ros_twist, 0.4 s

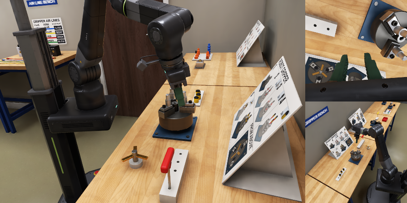R 493 -383 194, 15 16 -98, -16 98 14, 31. Base. Camera 459 -1055 495, -7 91 -41, 100 4 -8

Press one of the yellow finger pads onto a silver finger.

twist: {linear: {x: 0.046, y: 0.230, z: 0.010}, angular: {x: 0.39, y: 0.11, z: -1.16}}
gripper: {position: 0.031}
cmd_vel: {linear: {x: 0.000, y: 0.000}, angular: {z: 0.000}}
